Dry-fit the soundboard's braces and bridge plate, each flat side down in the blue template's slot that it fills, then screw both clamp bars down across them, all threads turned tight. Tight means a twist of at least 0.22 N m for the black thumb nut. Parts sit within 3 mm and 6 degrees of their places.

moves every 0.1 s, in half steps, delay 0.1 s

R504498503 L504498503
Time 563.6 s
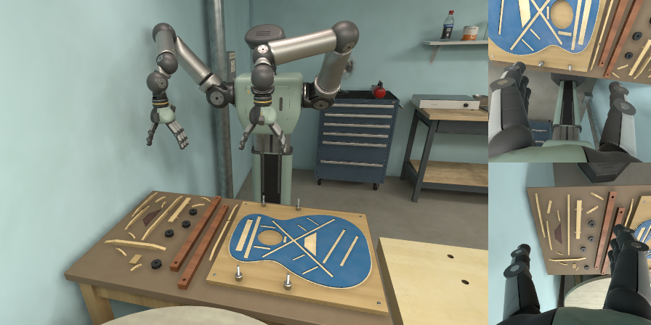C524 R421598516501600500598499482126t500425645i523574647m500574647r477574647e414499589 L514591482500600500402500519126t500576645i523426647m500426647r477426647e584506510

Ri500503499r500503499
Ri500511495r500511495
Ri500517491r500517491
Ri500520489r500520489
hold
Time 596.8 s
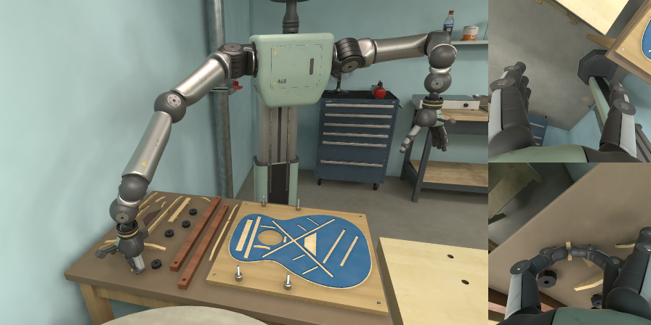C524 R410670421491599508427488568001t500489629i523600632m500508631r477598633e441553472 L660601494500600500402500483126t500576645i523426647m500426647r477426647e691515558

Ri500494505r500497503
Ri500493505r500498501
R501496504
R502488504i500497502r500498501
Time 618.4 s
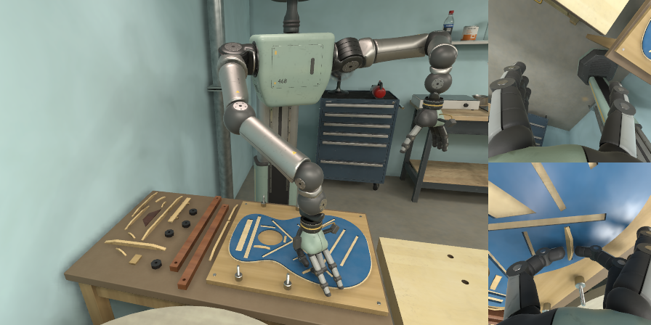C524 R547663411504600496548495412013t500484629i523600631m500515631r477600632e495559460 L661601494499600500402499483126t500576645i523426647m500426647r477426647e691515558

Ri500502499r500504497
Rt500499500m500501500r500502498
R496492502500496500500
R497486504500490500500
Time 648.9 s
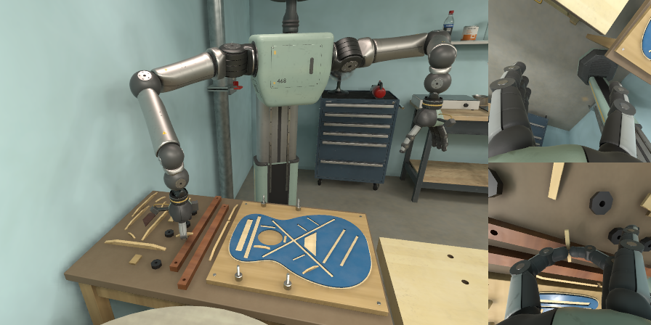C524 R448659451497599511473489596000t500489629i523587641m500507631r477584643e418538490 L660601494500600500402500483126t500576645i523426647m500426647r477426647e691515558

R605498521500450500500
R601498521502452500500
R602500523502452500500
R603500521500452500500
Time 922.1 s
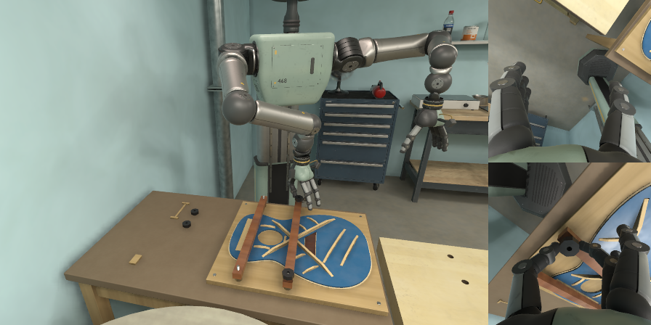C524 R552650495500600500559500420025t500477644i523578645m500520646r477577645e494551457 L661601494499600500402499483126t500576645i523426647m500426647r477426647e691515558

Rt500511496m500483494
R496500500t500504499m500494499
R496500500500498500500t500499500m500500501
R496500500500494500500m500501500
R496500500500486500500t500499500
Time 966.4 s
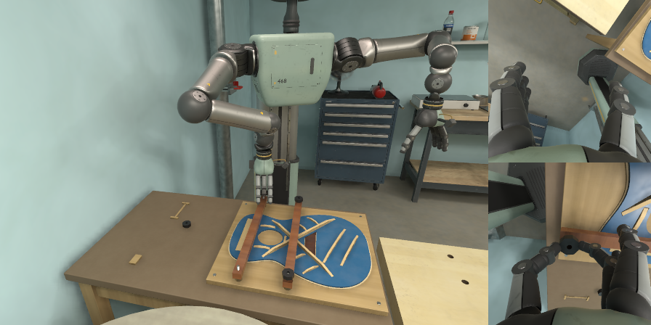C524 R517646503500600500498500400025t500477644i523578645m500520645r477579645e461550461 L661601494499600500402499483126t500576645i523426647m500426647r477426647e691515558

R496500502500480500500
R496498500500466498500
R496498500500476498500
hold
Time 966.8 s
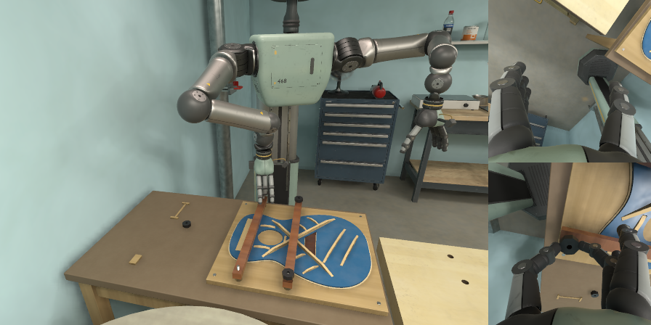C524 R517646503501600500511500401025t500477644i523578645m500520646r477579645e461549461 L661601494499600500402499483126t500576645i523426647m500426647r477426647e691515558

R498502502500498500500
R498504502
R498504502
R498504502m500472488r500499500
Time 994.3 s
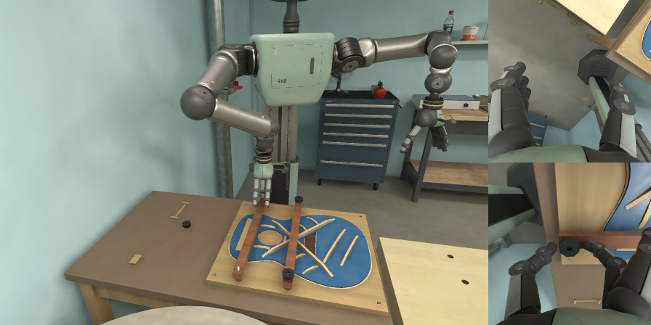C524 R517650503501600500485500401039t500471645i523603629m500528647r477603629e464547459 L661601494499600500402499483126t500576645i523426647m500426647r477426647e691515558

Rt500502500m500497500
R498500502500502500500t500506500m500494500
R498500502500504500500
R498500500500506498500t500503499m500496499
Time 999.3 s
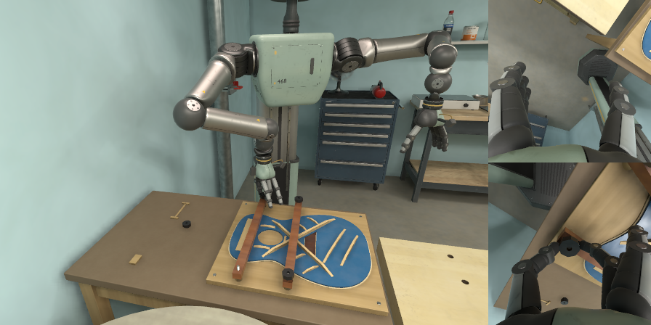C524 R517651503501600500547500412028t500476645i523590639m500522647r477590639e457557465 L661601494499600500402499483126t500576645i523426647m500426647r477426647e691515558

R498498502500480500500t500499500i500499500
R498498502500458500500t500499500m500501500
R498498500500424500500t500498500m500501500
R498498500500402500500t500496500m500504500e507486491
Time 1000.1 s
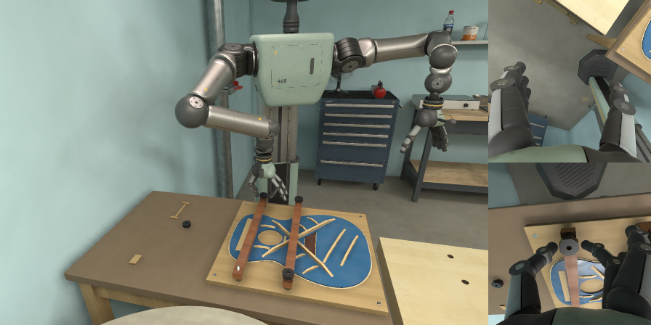C524 R517650502501600500599499485038t500471645i523587640m500527647r477588640e459554463 L661601494499600500402499483126t500576645i523426647m500426647r477426647e691515558

R498498500500394500500i500512492r500511492
R498500500502394500500i500509494r500505495e509484493
R498500500500394500500i500505496r500507494
R498500500500394500500i500503498r500506494
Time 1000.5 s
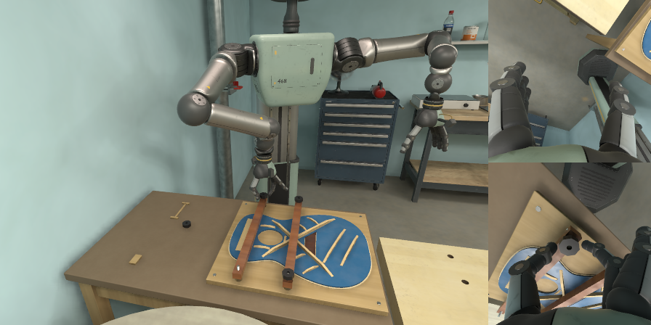C524 R517650502500600500580500559039t500471645i523600632m500527647r477597634e461552462 L661601494499600500402499483126t500576645i523426647m500426647r477426647e691515558

R498498502500394500500r500507494e511486493
R498498502500394500500i500502498r500504496
R498500502500396500500
R496500502500396502500r500501499e517486492
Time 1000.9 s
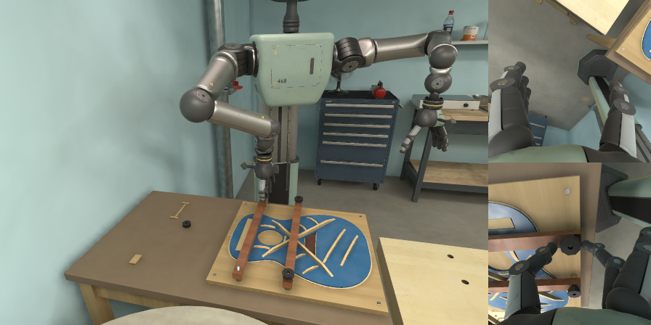C524 R517650503500600500504500600039t500471645i523602630m500527647r477602630e464548460 L661601494499600500402499483126t500576645i523426647m500426647r477426647e691515558

R498500500500396502500e502498498
R498500502500394500500
R496500502500394500500
R496498502500394500500
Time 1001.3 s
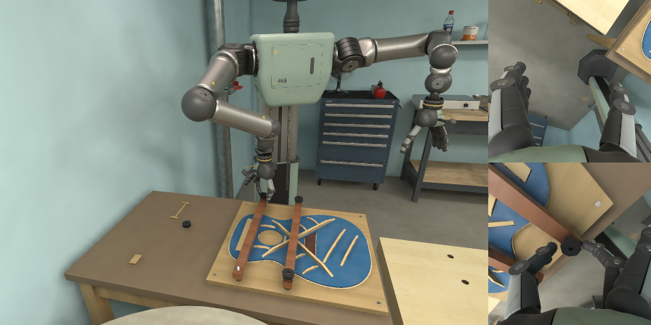C524 R517651503500600500440500580039t500471645i523603629m500527647r477603629e465548459 L661601494499600500402499483126t500576645i523426647m500426647r477426647e691514558

R498498502502394500500e491504505
R498500502502394500500
R496500502500394500500
R498500502500394500500
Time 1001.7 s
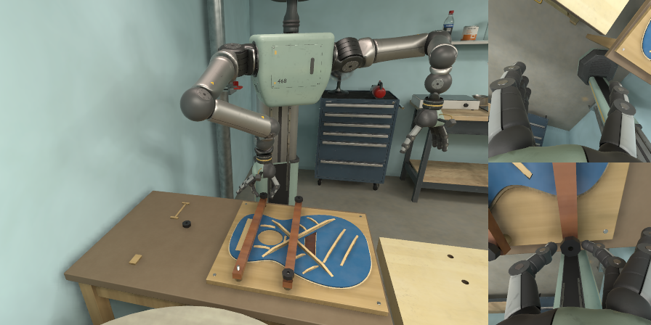C524 R517651503501600500400501504039t500471645i523603629m500527647r477603629e465547459 L661601494499600500402499483126t500576645i523426647m500426647r477426647e691515558

R498500502500394500500e493506505
R498498502500396500500e485512508
R496498502500396500500
R496498501500394500500
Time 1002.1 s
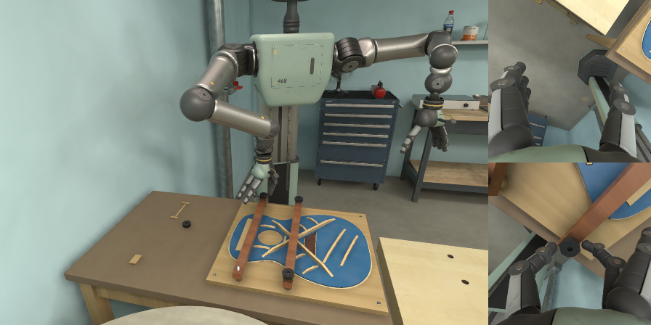C524 R517651503501600500421501439039t500471645i523603629m500527647r477603629e464548460 L661601494499600500402499483126t500576645i523426647m500426647r477426647e691515558

R498500500500394500500
R500500502500418500500
R500498502500460500500
hold
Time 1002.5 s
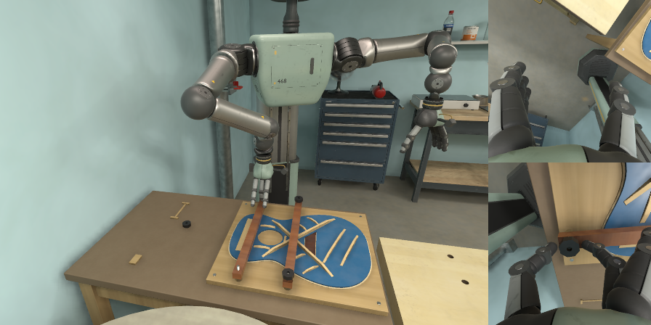C524 R517651503501600500481500402039t500471645i523603629m500527647r477603629e465546459 L661601494499600500402499483126t500576645i523426647m500426647r477426647e691515558

hold
hold
hold
R496500502t500502500m500497500
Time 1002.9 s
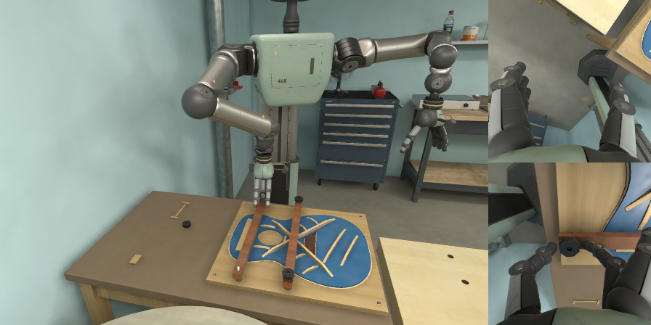C524 R517650503501600500485500401039t500471645i523603629m500527647r477603629e465546458 L661601494499600500402499483126t500576645i523426647m500426647r477426647e691515558

R496500502500502500500t500506500m500494500
R496500501500506500500
R496500501500510500500t500506500m500494500
R498500502500514500500t500506500m500494500
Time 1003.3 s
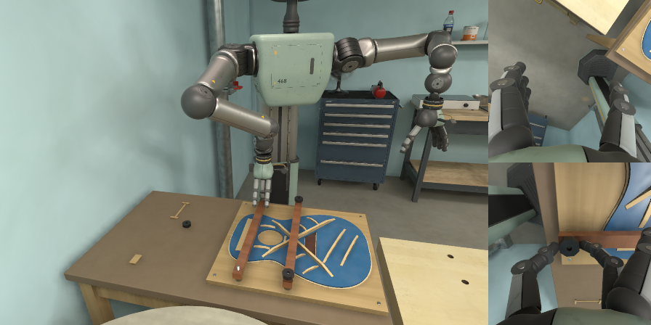C524 R517651503501600500483500402030t500475645i523603629m500522647r477603629e465546459 L661601494499600500402499483126t500576645i523426647m500426647r477426647e691515558

R498500502500526500500t500506498m500491497
R498500502500558498500t500518493i500495504m500472487r500496503
R498500500500590498500t500529485i500494505m500456473r500494505e485506506
R498500502500604500500t500533483i500494505m500453469r500494505
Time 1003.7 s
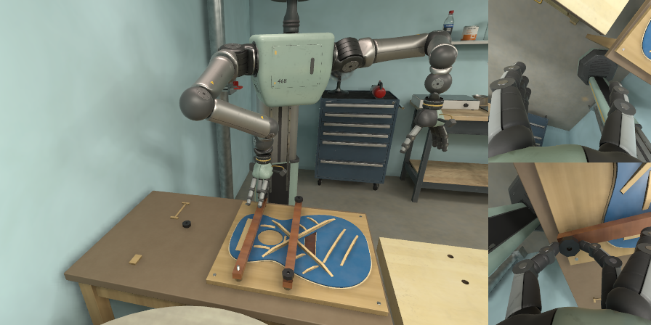C524 R517651503501600500451501413025t500477645i523601631m500520647r477601631e464547459 L661601494499600500402499483126t500576645i523426647m500426647r477426647e691515558

R498498502500606500500i500494505m500453469r500494505
R498498500498606500500i500494505r500494505
R498498500498608500500t500532483i500493505r500493505
R498498500500608500500i500493504r500493505e491508505
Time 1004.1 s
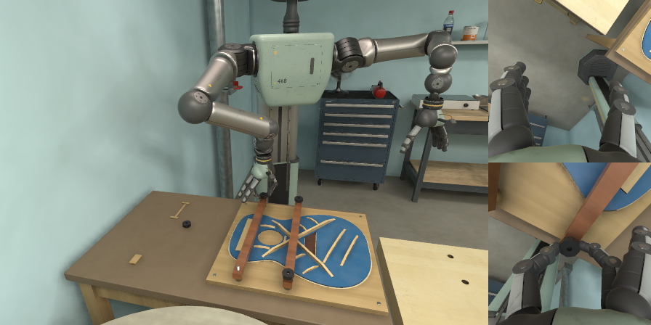C524 R517651503501600500404501473024t500478644i523594636m500520646r477594636e462550461 L661601494499600500402499483126t500576645i523426647m500426647r477426647e691515558

R498498500500608498500i500494504r500494504
R498498500498608498500i500494504r500494503
R498498500498608500500i500493504r500496502
R498498500500606500500i500496502r500497502e495506505
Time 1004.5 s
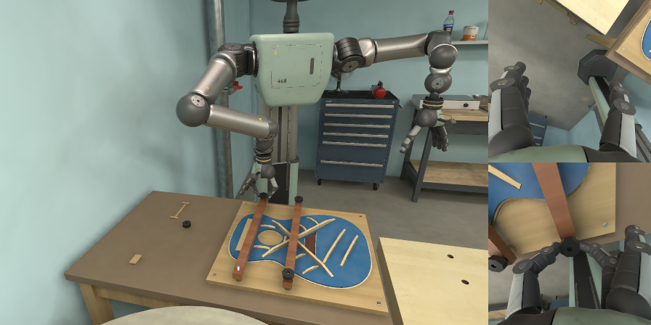C524 R517651503500600500419500558024t500478644i523585642m500520646r477585642e460554463 L661601494499600500402499483126t500576645i523426647m500426647r477426647e691515558

R498498500500610500500r500495502
R496498501498608500500i500498501r500496502
R496498501498606498500
R498498500498606498500i500497501r500497501e499494496
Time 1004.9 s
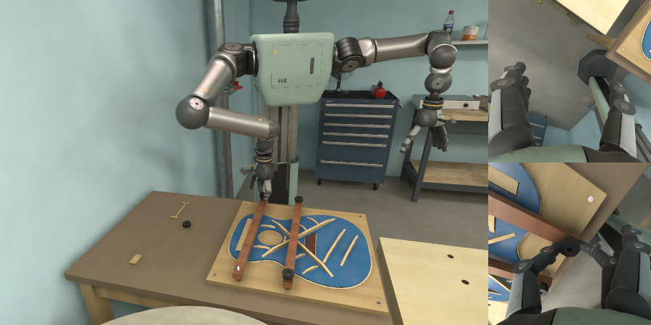C524 R517651503500600500476500597024t500478644i523583643m500520646r477581644e459556464 L661601494499600500402499483126t500576645i523426647m500426647r477426647e691515558

R498496500500610500500e509484489
R498496500500608500500
R498496500498608500500i500498501r500498501
R498496500498608500500e493506505
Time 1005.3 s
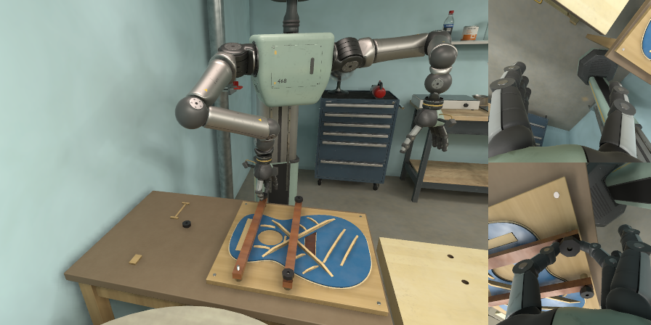C524 R517651503500600501561499579024t500478644i523580644m500520646r477578645e458556465 L661601494499600500402499483126t500576645i523426647m500426647r477426647e691515558

R498496500498608498500e499492496
R498496500498606498500e505484491
R498496500500604500500
R498496500500590500500
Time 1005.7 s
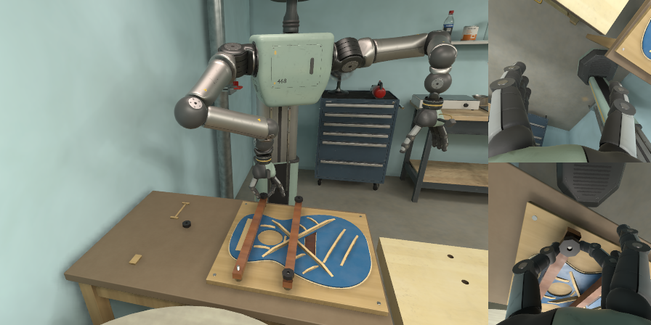C524 R517651503501600501598499521024t500478644i523578645m500520646r477577645e458555464 L661601494499600500402499483126t500576645i523426647m500426647r477426647e691515558

R498496500500574500500
R498496502498556500500e502500498
R498496502498544500500
R498496500500524500500
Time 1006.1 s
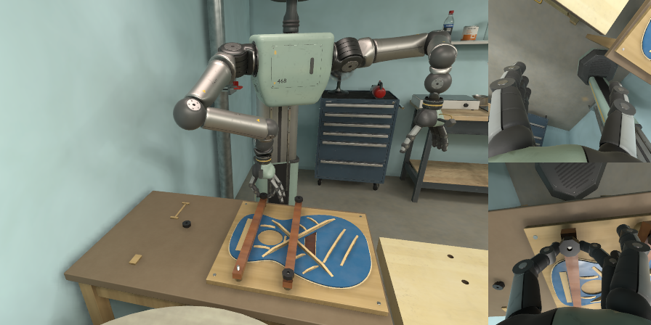C524 R517651503501600500595499470024t500478644i523578645m500520646r477577645e457556465 L661601494499600500402499483126t500576645i523426647m500426647r477426647e691515558

hold
R498496500500502500500
hold
hold
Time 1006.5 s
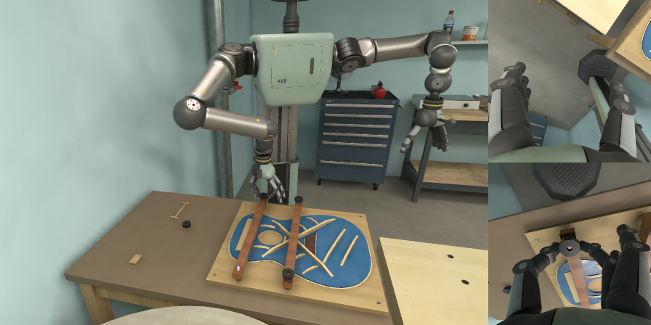C524 R517651503501600501593499463024t500478644i523578645m500520646r477577645e456556465 L661601494499600500402499483126t500576645i523426647m500426647r477426647e691515558

R498498502500542500500
R496498502500578500500
R496498501500560500500
hold
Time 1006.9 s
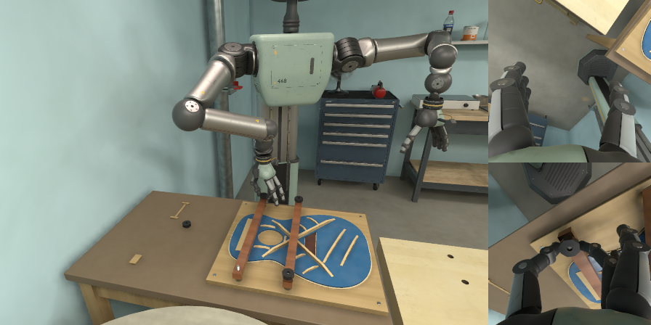C524 R517651503501600501575499434024t500478644i523578645m500520646r477577645e455558466 L661601494499600500402499483126t500576645i523426647m500426647r477426647e691515558

hold
hold
R498498502500544500500
R498498502500580500500e507496495
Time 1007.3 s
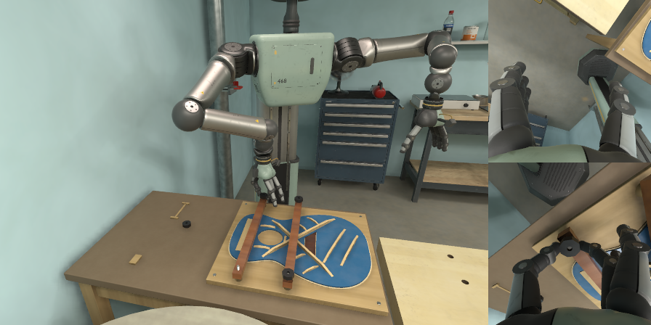C524 R517651503501600500565499424024t500478644i523578645m500520646r477577645e455558467 L661601494499600500402499483126t500576645i523426647m500426647r477426647e691515558

R498496502500562500500
hold
hold
hold
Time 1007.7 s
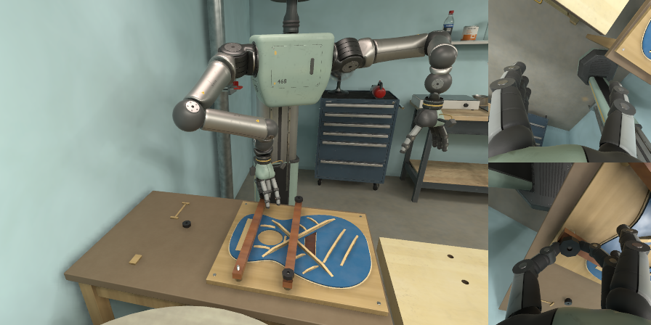C524 R517651503501600500543500410024t500478644i523578645m500520646r477577645e456558466 L661601494499600500402499483126t500576645i523426647m500426647r477426647e691515558

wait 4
R498494502500504500500t500517494m500473489
Rt500499500m500499500
Rm500501500
hold
R498498500500500502500t500500499
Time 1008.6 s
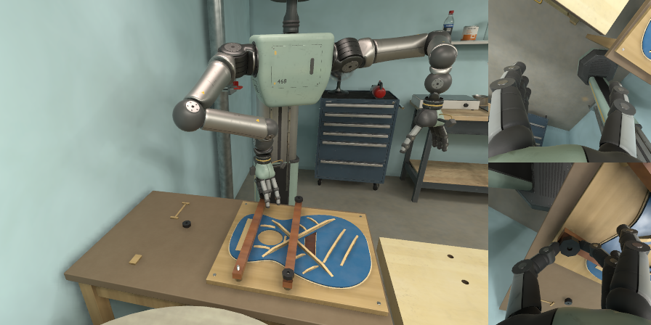C524 R517651503501600500542500409029t500476645i523578645m500523647r477577645e456558466 L661601494499600500402499483126t500576645i523426647m500426647r477426647e691515558

R498498500500496502500t500500499m500499499
R498500500500486500500t500496499i500502499m500504499r500502499
R498500500500472500500t500494500i500513493m500505499r500513493
R498498502500442500500t500494500i500514492m500505500r500514492e505488493
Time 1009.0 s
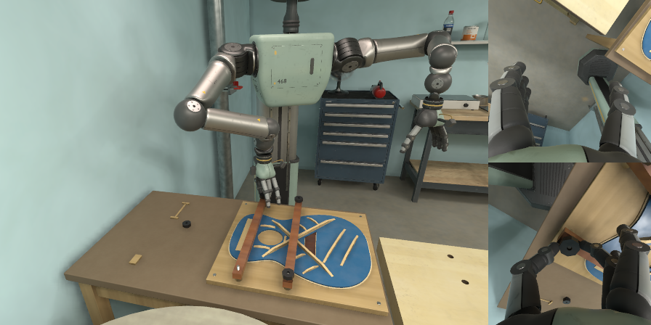C524 R517651503501600500546500411031t500475644i523578645m500523646r477577645e457557466 L661601494499600500402499483126t500576645i523426647m500426647r477426647e691515558

R498498502500412500500t500497501i500514492r500514492
R498500502500396500500i500513491m500501501r500513491
R498500500502394500500i500511492r500511492e505488493
R498498500502394500500t500501500i500507494r500509493
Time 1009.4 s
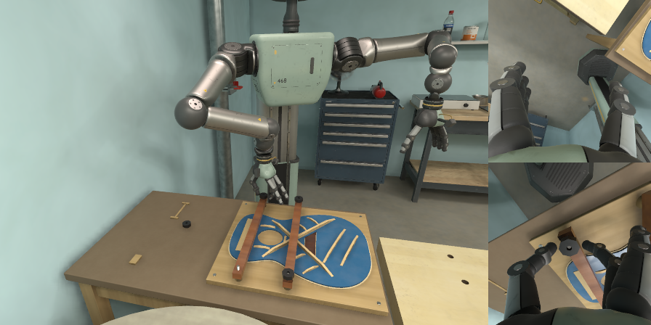C524 R517651503501600500592500460040t500470645i523597634m500528647r477595635e458555464 L661601494499600500402499483126t500576645i523426647m500426647r477426647e691515558

R498498500500394500500i500504496m500499500
R498498502500394500500i500503497e515486490
R498498502500394500500i500504496
R498500500500396500500i500503498r500501499
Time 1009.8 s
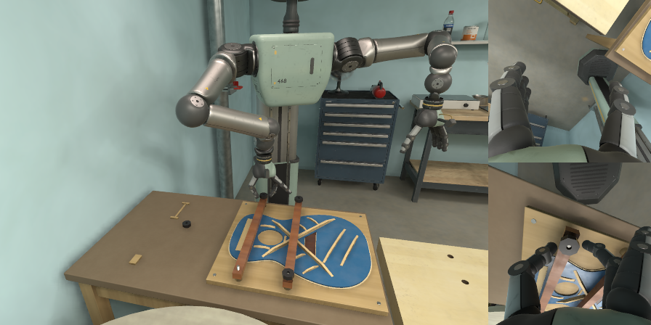C524 R517650502500600501596499528039t500470645i523599632m500528647r477602630e460553462 L661601494499600500402499483126t500576645i523426647m500426647r477426647e691515558

R498500500500396500500e511486493
R496500502500396502500i500503497
R498498502500392500500i500502498
R498500500500394500500e511484491
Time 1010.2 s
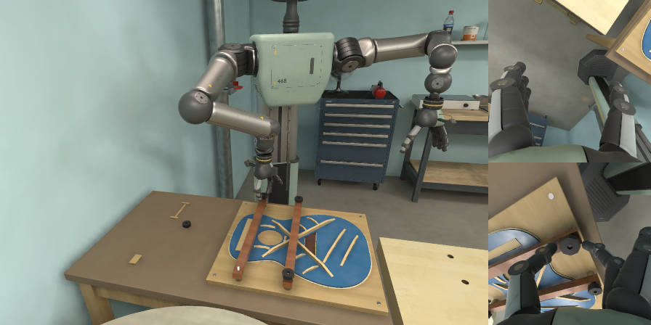C524 R517651503500600500539500592039t500470645i523602630m500528647r477603629e463550460 L661601494499600500402499483126t500576645i523426647m500426647r477426647e691515558

R498500500500394500500
R496500502500394500500
R498498502500402500500
R496498502500438500500e500498502
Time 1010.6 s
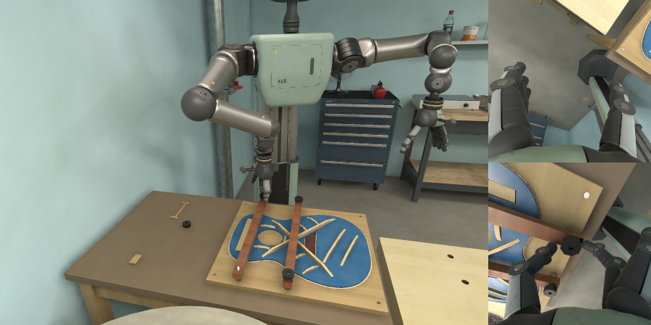C524 R517651502500600500463500593039t500470645i523602629m500528647r477603629e465547459 L661601494499600500402499483126t500576645i523426647m500426647r477426647e691515558

hold
R498500502500496500500
hold
hold
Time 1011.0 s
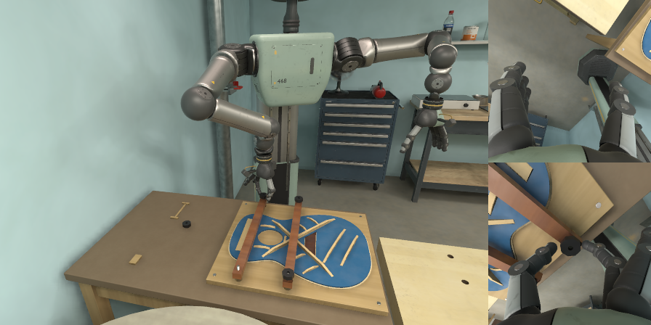C524 R517651502500600500445500584039t500470645i523602629m500528647r477603629e465547459 L661601494499600500402499483126t500576645i523426647m500426647r477426647e691515558

hold
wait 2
R496502501
hold
hold
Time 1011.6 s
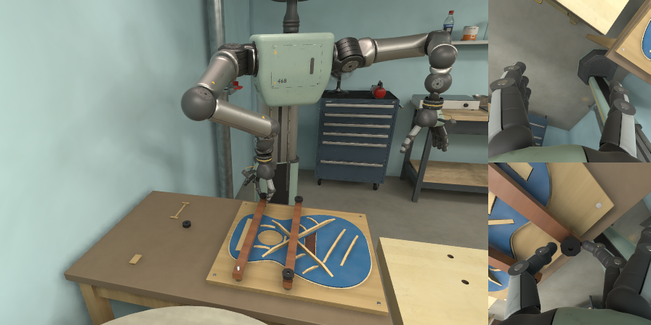C524 R517651502500600500446500584039t500470645i523602629m500528647r477603629e465547459 L661601494499600500402499483126t500576645i523426647m500426647r477426647e691515558

hold
R499498504500502500500t500503500m500496500
R497498504t500505500m500494500
R496500502500504500500
R496500502500510500500t500505500m500494500
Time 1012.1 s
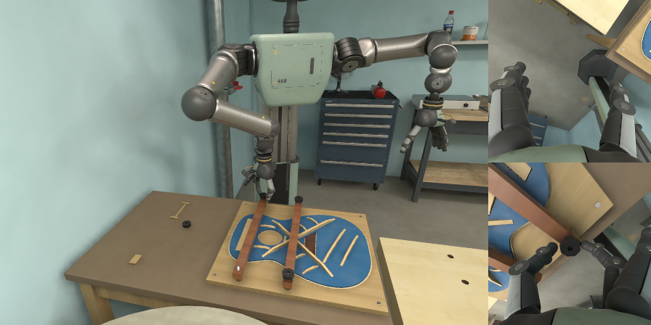C524 R517651503500600500446500584035t500472645i523602629m500525647r477603629e465548459 L661601494499600500402499483126t500576645i523426647m500426647r477426647e691515558

R498500502500516498500t500504500m500498499
R498498502500520498500t500504500m500499499
R498498500500522500500t500511497i500498502m500481493r500497502
R498500500500524500500t500523490i500494505m500463481r500494505
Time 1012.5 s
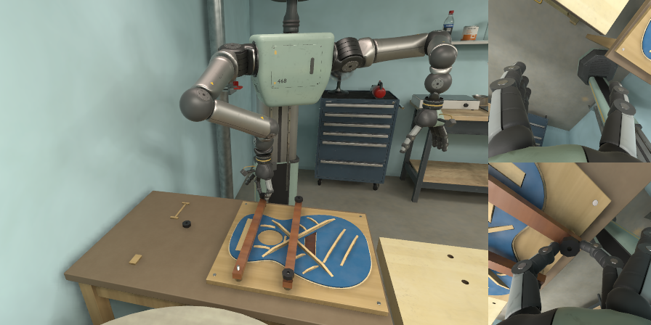C524 R517651503501600500456500590029t500476645i523602629m500523647r477603629e464548460 L661601494499600500402499483126t500576645i523426647m500426647r477426647e691515558

R498500502500540500500t500532483m500452469r500494505
R498498500500554500500i500494505m500453470r500494505
R498498500500554500500t500532484i500494505r500494505
R498498502500546500500t500531484i500494505r500493505
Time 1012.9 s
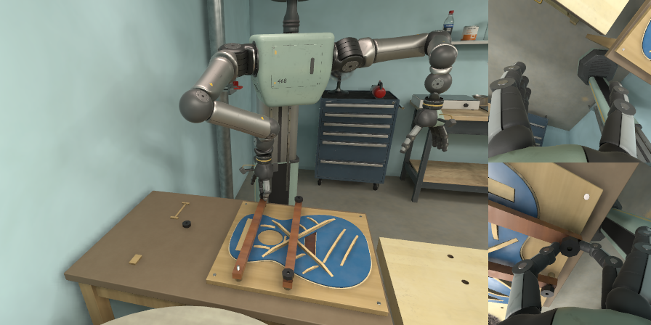C524 R517651503500600501487499599025t500478644i523597634m500521646r477596635e462550461 L661601494499600500402499483126t500576645i523426647m500426647r477426647e691515558

R498498502498528500500i500493505r500493504
Rr500493504
R498498502500506498500r500493504
Ri500497502r500493504
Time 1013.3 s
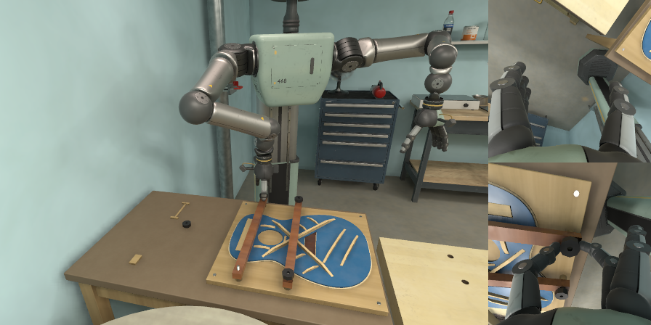C524 R517651503500600500502500600026t500478644i523589640m500521646r477588640e462550461 L661601494499600500402499483126t500576645i523426647m500426647r477426647e691515558

Ri500497502r500493504
R498498502500506500500i500497502r500493503
R498498502500522500500
R496498501500536500500
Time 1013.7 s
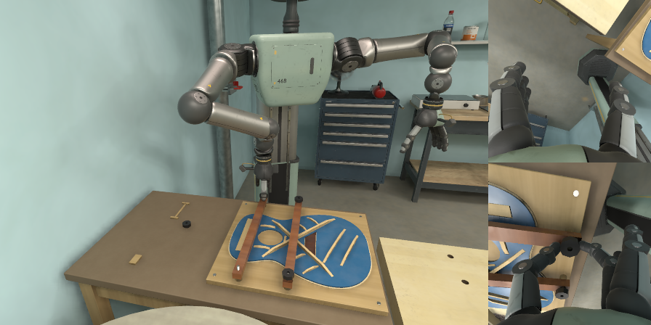C524 R517651503500600501504499600026t500478644i523586642m500521646r477580644e462551461 L661601494499600500402499483126t500576645i523426647m500426647r477426647e691515558

R496498502498528498500
R498498502498514498500
hold
R504498499
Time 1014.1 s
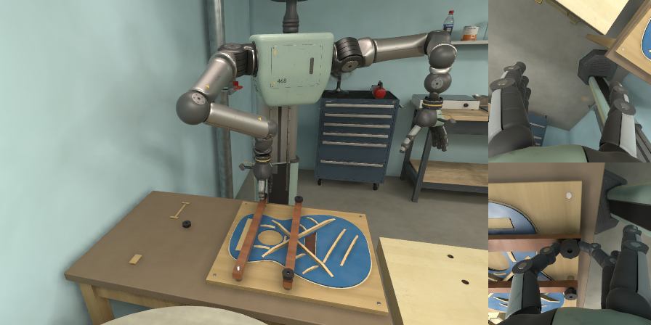C524 R516651503501600500519499598024t500478644i523586642m500520646r477578645e460551462 L660601494500600500402499483126t500576645i523426647m500426647r477426647e691515558

R504498499500508500500
R504498499500544500500e502500500
R504498499498574500500
R506498497498558498500
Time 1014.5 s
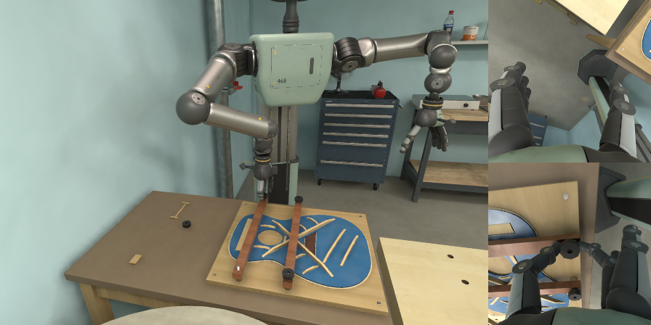C524 R516651503500600501532499595023t500479644i523586642m500520646r477578645e460551462 L660601494499600500402499483126t500576645i523426647m500426647r477426647e691515558

hold
R511498493498508498500
hold
hold
